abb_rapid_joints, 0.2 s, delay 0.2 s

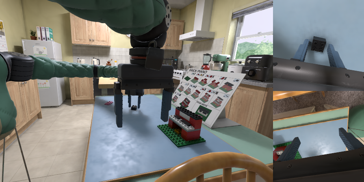R joints 109 35 -100 104 -75 87 133, 746 -72 181, 0 0 -100, -91 -42 0, 100. L joints 73 72 -71 117 86 -94 127, 660 427 33, 0 0 -100, 99 -13 0, 48. Torso joints 512. Camera 761 -355 309, -11 97 -22, 99 12 3
T_ROB_R: MoveAbsJ [109.1,34.9,-99.8,104.0,-74.9,87.2,132.5], vmax, fine, tool0;
T_ROB_R: g_MoveTo 99.8;
T_ROB_L: MoveAbsJ [72.8,71.7,-71.4,117.0,85.7,-94.1,126.5], vmax, fine, tool0;
T_ROB_L: g_MoveTo 47.7;
Set_torso [511.8];

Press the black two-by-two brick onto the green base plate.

T_ROB_L: MoveAbsJ [72.7,71.7,-71.4,117.0,85.7,-94.0,126.5], vmax, fine, tool0;
T_ROB_L: g_MoveTo 7.7;
